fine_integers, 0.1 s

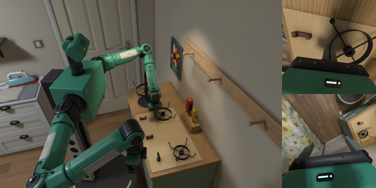R 478 -485 473, 0 -1 -100, 0 100 -1, 110. L 481 253 51, -2 0 -100, 93 37 -1, 3. Base. Camera 603 -915 1195, -15 77 -62, 99 15 -6
47803,-48457,47322,24,-31413,109,11000,48098,25295,5133,-17554,-25870,101,266,0,0,0

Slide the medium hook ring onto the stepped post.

47649,-48423,47370,20,-31421,106,11000,48167,25250,10676,-17594,-25918,41,0,-9,5,1
